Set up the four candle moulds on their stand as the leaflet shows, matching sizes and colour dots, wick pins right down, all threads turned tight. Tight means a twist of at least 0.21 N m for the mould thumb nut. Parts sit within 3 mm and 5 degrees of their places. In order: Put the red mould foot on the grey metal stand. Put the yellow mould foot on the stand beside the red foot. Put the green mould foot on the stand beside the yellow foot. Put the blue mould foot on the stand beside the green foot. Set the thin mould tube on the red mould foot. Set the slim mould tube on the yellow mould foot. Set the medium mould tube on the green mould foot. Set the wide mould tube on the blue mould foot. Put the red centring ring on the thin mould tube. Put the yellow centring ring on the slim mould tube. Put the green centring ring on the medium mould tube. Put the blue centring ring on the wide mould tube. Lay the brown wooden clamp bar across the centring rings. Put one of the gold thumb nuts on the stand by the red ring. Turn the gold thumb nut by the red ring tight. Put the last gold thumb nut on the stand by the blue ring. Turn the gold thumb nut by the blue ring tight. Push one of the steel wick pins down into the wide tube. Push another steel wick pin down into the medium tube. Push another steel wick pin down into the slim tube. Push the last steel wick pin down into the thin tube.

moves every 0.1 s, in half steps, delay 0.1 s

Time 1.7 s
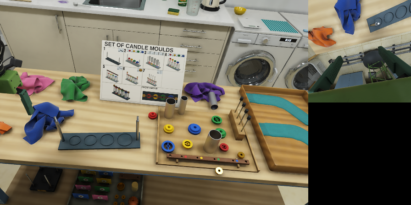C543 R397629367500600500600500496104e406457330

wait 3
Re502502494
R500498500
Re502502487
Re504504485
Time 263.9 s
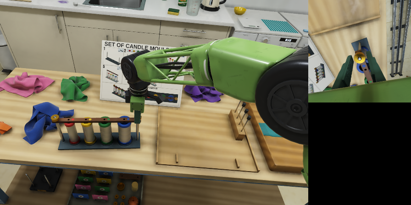C543 R497655389500600500507500400037e564544308

R500500500499424502500
R500500500499422502500
R502500501500422500500
R500500500500422500500
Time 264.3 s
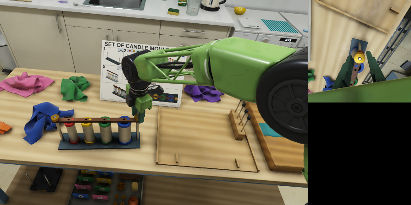C543 R497655389500600500562500421037e564544309

R500500500500422500500
R500500500500424500500
R500500500500424500500
R500500500500422500500
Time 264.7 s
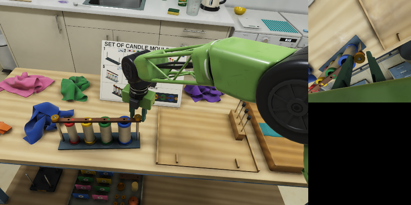C543 R497655389500600500595500470037e564544309

R500500500500422500500
R500500500500424500500
R500500500500424500500
R500500500500422500500
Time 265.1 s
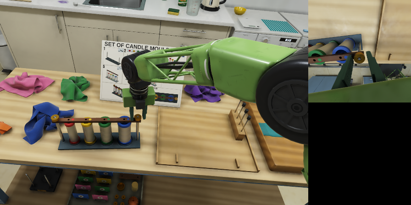C543 R497655389500600500596500530037e564544309

R500500500500422500500
R500500500500422500500
R500500500500422500500
R500500500500424500500
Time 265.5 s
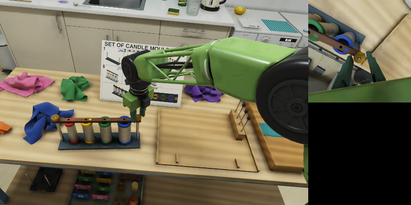C543 R497655389500600500562500579037e564544309

R500500500500424500500
R500500500500422500500
R500500500500422500500
R500500500500424500500
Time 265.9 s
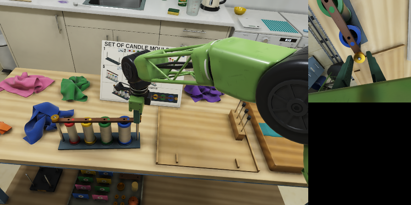C543 R497655389500600500506500600037e564544309

R500500500500424500500
R500500500500422500500
R500500500500422500500
R500500500500422500500
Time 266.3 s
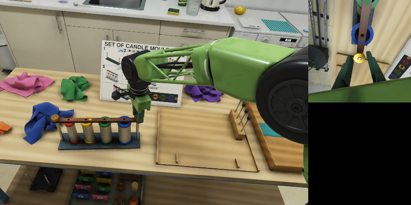C543 R497655389500600500449500586037e564544309

R500500500500422500500
R500500500500424500500
R500500500500424500500
R500500500500432500500
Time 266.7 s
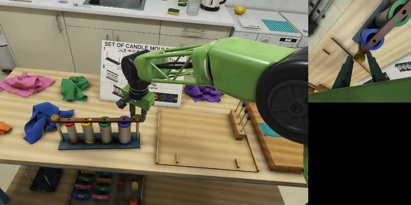C543 R497655389500600500409500541037e564544309

R500500500500462500500
hold
hold
R500500500500500500478
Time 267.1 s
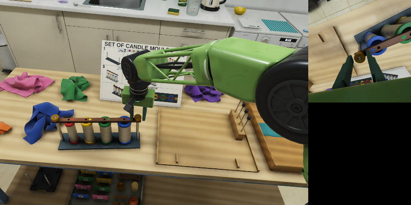C543 R497655389500600500401500511037e564544309

hold
hold
hold
hold
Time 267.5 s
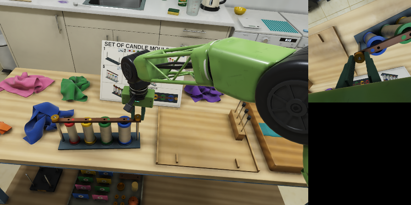C543 R497655389500600500401500511027e564544308

hold
R500498500500512500500
R500498500500542500500
R500498500500568500500
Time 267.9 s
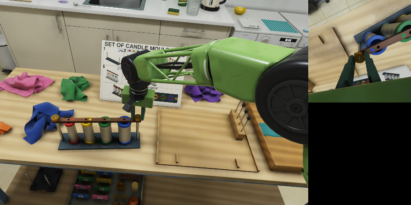C543 R497655389500600500402500519026e564544308

R500500500500578500500
R500500500500580500500
R500500500500580500500
R500500500500580500500
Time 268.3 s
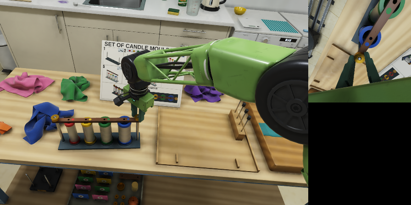C543 R497656389500600500430500571026e564544309

R500500500500580500500
R500500500500580500500
R500500500500580500500
R500500500500580500500
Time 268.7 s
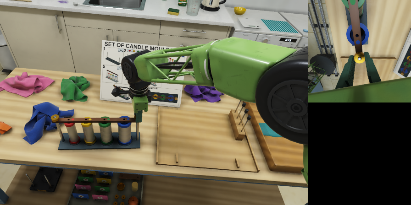C543 R497656389500600500484500599026e564544309

R500500500500580500500
R500500500500580500500
R500500500500580500500
R500500500500580500500
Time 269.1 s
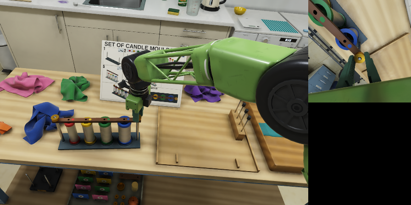C543 R497656389500600500545500589026e564544309

R500500500500580500500
R500500500500580500500
R500500500500582500500
R500500500500582500500
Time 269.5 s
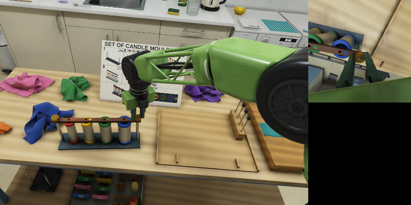C543 R497656389500600500589500546026e564544308

R500500500500580500500
R500500500500580500500
R500500500500580500500
R502500501500580500500
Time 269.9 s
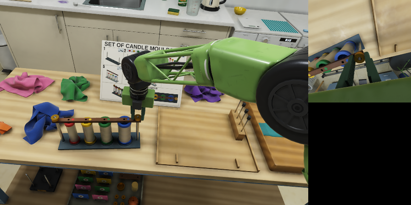C543 R497656389500600500599500485026e564544308

R502500501500580500500
R500500500500580500500
R500500500500580500500
R500500500500580500500
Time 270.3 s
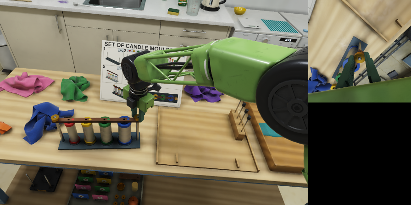C543 R497656389500600500572500430026e564544308

R502500501500580500500
R502500501500580500500
R502500501500580500500
R500500500500574500500
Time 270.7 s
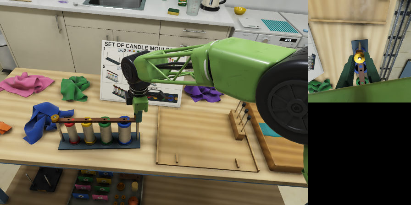C543 R497656389500600500517500402026e564544308

R500500500500556500500
R500500500500540500500
R502500501500534500500
R502500501500534500500
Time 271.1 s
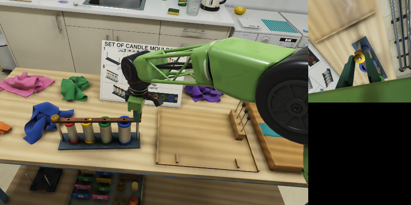C543 R497656389500600500477500403026e564544308

R500500500500534500500
R500500500500534500500
R500500500500536500500
R500500500500532500500
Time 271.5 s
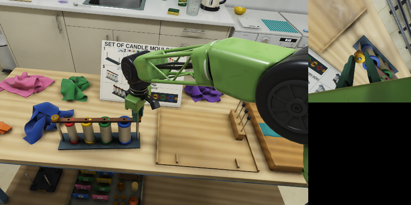C543 R497656389500600500453500412027e564544308

R500500500500518500500
hold
hold
R500500500500502500511
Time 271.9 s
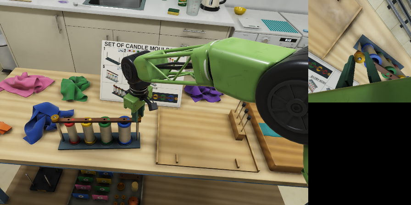C543 R497656389500600500444500417027e564544308

hold
hold
hold
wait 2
R500488500
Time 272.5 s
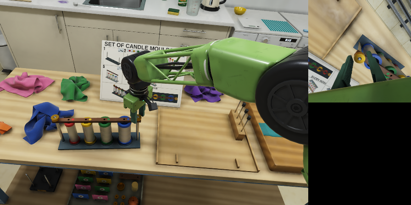C543 R497656389500600500443500418038e564544308

R503472500
R516454502500494500500
R536446505500486500500
R564460505500478500500
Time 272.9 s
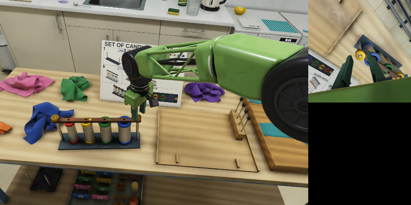C543 R498650389500600500445500417038e566541307

R584482508500470500500
R594494511500466500500
R596496509500464500500
R596498509498466499500
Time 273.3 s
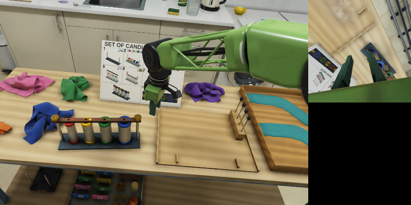C543 R516644391500600500464500407038e578533306

R596498512498466499500
R594498511500466500500
R594496508500466500500
R596496509500466500500
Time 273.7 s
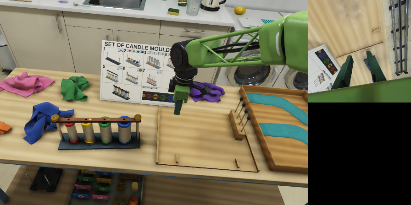C543 R537644393500600500490500400038e590527305

R594498511500466497500
R596496509501466498500
R593498510500466500500
R596496509498466499500
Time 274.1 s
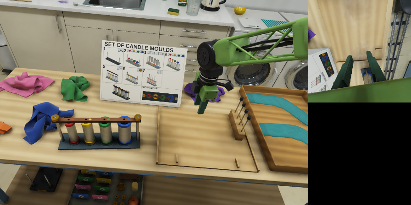C543 R558643395500600500517500401038e602521305

R594498511498466499500
R594496511500466500500
R596498509500466500500
R596496509501466498500
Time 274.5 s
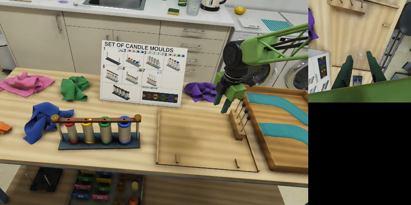C543 R580643397500600500543500410038e613518305

R596496509501466498500
R593498510500466500500
R590502510500466500500
R577522508498472499500
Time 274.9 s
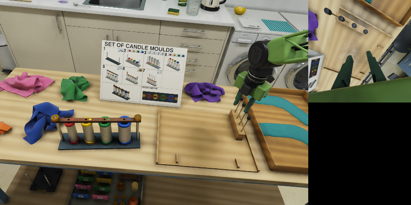C543 R601642399499600500565500424038e624516305

R556542505498480499500
R529544504501490498500
R509528502
R498512499
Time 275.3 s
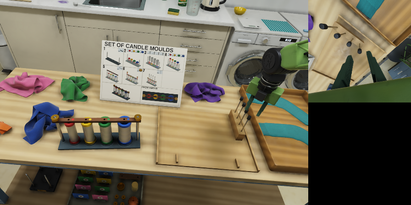C543 R614649401500600500576500435038e630517309

R500506500500500500500
hold
hold
R499506502
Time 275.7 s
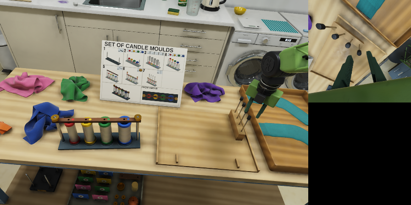C543 R614651400500600500577500436038e630518309

R499514502
R499528502
R500536500
R500532500
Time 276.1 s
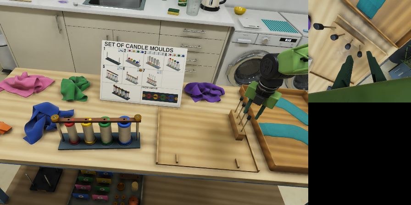C543 R614654401500600500576500436038e630519311

R500520500
hold
hold
R500500500
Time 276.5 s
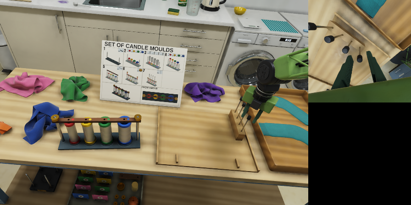C543 R614659401500600500576500436038e629521313

hold
R500500500500500500462
hold
hold
hold
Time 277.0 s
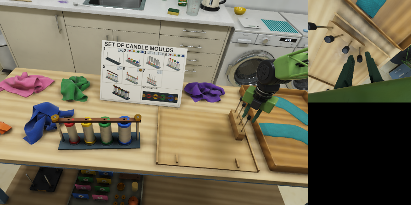C543 R614659401500600500576500436024e629521313

hold
hold
hold
hold
R500488500
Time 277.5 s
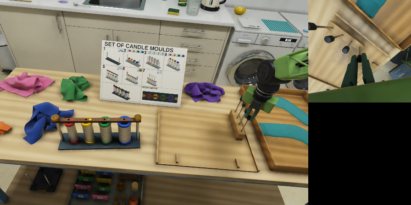C543 R614659401500600500576500436013e629521313

R500472500
R500456500
R498446499
R493436500
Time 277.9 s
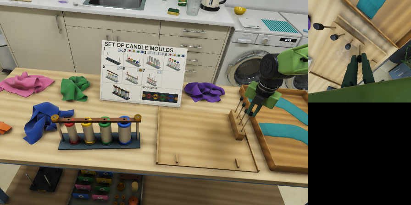C543 R614652401500600500576500436013e630519311

R481432498498504499500
R451442496498510499500
R420458493500514500500
R404470491500516500500
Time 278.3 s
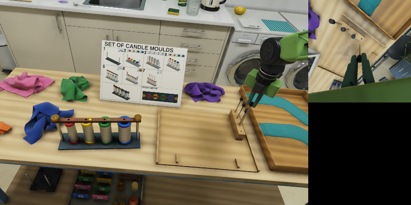C543 R606638400500600500573499432013e628515304

R400474490500516500500
R398478489500516500500
R400478490500518500500
R400478490500518500500
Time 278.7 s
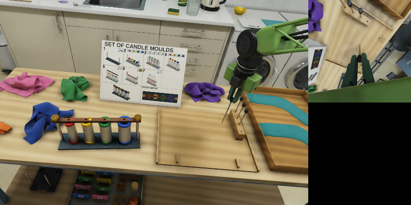C543 R583633398501600500564499423013e617515301

R400478490500516500500
R400478490502516501500
R401478488500518503500
R401478488499518502500
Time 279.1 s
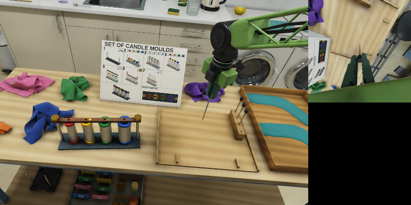C543 R561627395501600500553500415013e606517300

R400476490500518500500
R399478492500516500500
R400478490500516500500
R402478491500518500500
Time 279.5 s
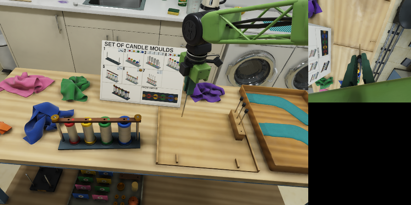C543 R538622393501600500541499409013e595520300

R401476488500518500500
R400480490500518500500
R400480490502516501500
R400478490502516501500
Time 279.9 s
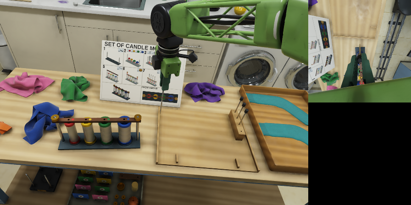C543 R516617391502600500527499404013e583526300

R400478490500518500500
R400484490500518500500
R404492491500516500500
R424522491500512500500
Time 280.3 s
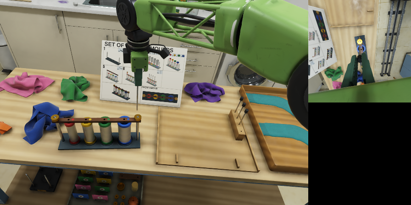C543 R494613389502600500514499401013e569535302

R449552494500508500500
R476550499502504501500
R494534501502502501500
R502516501
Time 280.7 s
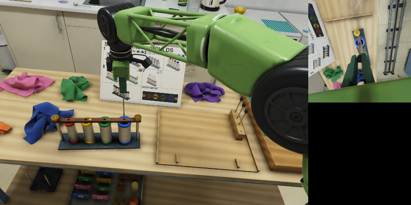C543 R484622388502600500509500400013e560543303

R500504500
hold
hold
hold
R500504500
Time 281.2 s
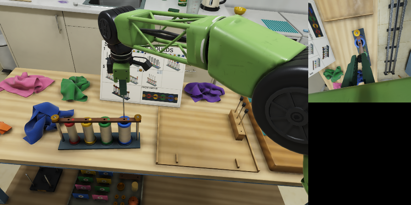C543 R484623388502600500509500400013e560543304

R500508500
R500510500
R500508500
R500508500
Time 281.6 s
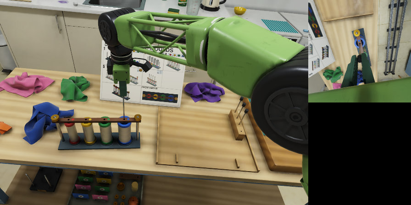C543 R484624388502600500509500400013e560543304

R500510500
R500510500
R500510500
R500508500
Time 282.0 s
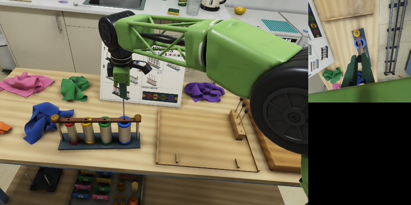C543 R484626388502600500509500400013e560543304

R500508500
R500508500
R500508500
R500506500
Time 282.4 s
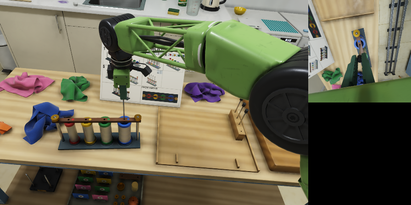C543 R484628388502600500509500400013e560544304

hold
hold
hold
R500508500
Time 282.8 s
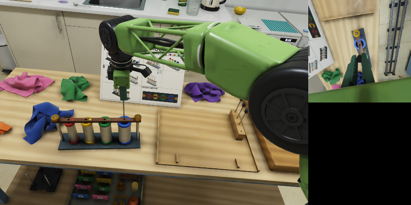C543 R484629388502600500509500400013e560544304

R500518500
R500532500
R500544500
R500554500
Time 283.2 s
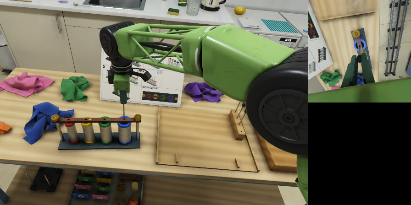C543 R484634388502600500509500400013e559544305

R500560500
R500558500
R500554500
R500542500
